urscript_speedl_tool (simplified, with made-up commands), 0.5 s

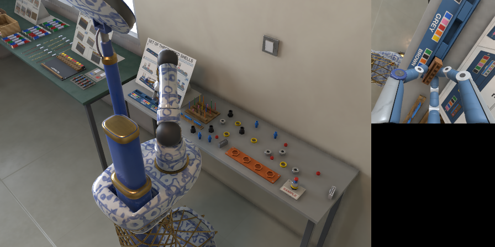R -208 1264 1671, -19 98 8, 69 7 72, 15, tips 0 -20 146, 9 9 144, -9 9 143. Base. Camera 2099, -3 66 75, 100 4 0

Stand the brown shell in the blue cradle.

speedl(in_tool([-0.007, 0.001, 0.021, 0.01, 0.00, 0.00]), a=5)
rq_move(254)
set_thumb([0.000, 0.000, 0.000])
set_index([0.000, 0.000, 0.000])
set_middle([0.000, 0.000, 0.000])
set_base([0.000, 0.000, 0.000])
